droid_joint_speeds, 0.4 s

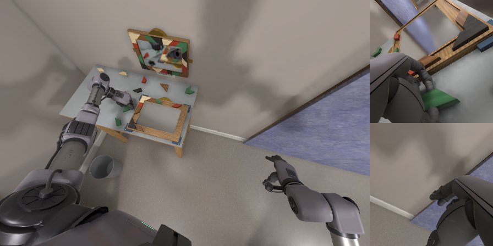R joints -7 56 128 -141 72 -148, 396 -305 140, 0 0 -100, 100 0 0, 96, tips 15 -12 123, 26 105 124, 5 106 125, -16 106 122, -40 102 103. L joints 27 43 51 74 -92 -99, 442 548 6, 0 0 -100, -29 96 0, 12, tips 15 -26 108, 22 -63 110, 5 -44 68, -11 -40 61, -27 -38 56. Torso joints 528. Base. Head 25 67. Camera 213 24 757, 35 16 -92, 42 -91 0

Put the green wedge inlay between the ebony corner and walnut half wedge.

[0.00, 0.01, 0.00, 0.00, -0.01, 0.00, 0.00, 0.000, 0.000, 0.000, 0.000, 0.000, 0.000, 0.000, 0.000, 0.000, 0.000, 0.000, 0.000, 0.000, 0.000, 0.000, -0.69, 0.37, 0.91, 0.47, 0.69, 1.16, 1.00, 0.000, 0.000, 0.000, 0.000, 0.000, 0.000, 0.000, 0.000, -0.009, 0.000, -0.003, -0.008, 0.000, -0.003, -0.004, 0.000, 0.000, 0.000, 0.000, 0.00, 0.00]
